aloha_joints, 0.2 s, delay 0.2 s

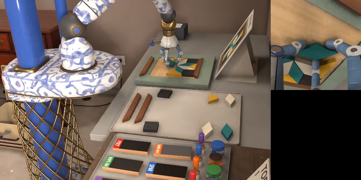R joints -39 53 18 93 -23 36 -16, 374 404 834, 0 3 -100, 10 99 3, 50, tips 0 -32 147, 28 17 147, -30 17 147. Torso joints 586. Base. Camera 718 -1303 1594, -27 84 -46, 96 27 -7
[-0.678, 0.928, 0.315, 1.619, -0.405, 0.632, -0.276, 0.35, 0.000, -0.032, 0.147, 0.028, 0.017, 0.147, -0.030, 0.017, 0.147, 0.586, 0.000, 0.000, 0.000]

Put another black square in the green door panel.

[-0.927, 0.826, 0.063, 1.802, -0.535, 0.362, 0.013, 0.35, 0.000, -0.033, 0.147, 0.028, 0.017, 0.147, -0.029, 0.017, 0.147, 0.586, 0.000, 0.000, 0.000]
